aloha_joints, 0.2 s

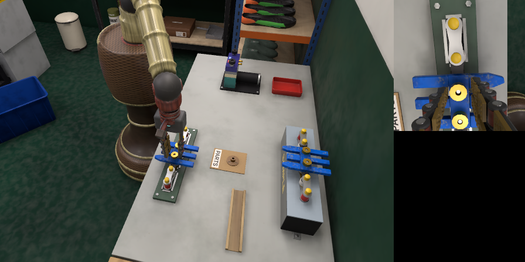R joints 64 44 22 59 0 55 -149, 362 -671 892, 0 0 -100, -100 8 0, 34. Torso joints 222. Base. Camera 544 -1264 1623, -11 69 -72, 99 16 0
[1.112, 0.764, 0.378, 1.022, 0.001, 0.969, -2.599, 0.26, 0.222, 0.000, 0.000, 0.000]

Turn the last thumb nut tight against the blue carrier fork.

[1.111, 0.777, 0.379, 1.015, 0.002, 0.962, -2.826, 0.26, 0.222, 0.000, 0.000, 0.000]
